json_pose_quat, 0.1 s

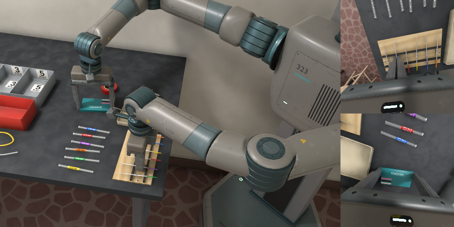R 482 -595 14, 0 0 -100, 73 -68 0, 109. L 534 -279 20, 0 0 -100, -80 -60 0, 3. Camera 949 204 844, -54 -49 -68, -72 69 7
{"right": {"position": [0.482, -0.595, 0.014], "rotation": [0.001, -0.918, -0.397, 0.001], "gripper": 0.109}, "left": {"position": [0.534, -0.279, 0.020], "rotation": [0.002, 0.894, -0.448, 0.000], "gripper": 0.003}}

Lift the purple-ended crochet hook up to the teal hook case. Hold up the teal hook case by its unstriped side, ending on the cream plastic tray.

{"right": {"position": [0.482, -0.594, 0.026], "gripper": 0.099}, "left": {"position": [0.534, -0.279, 0.031], "gripper": 0.000}}
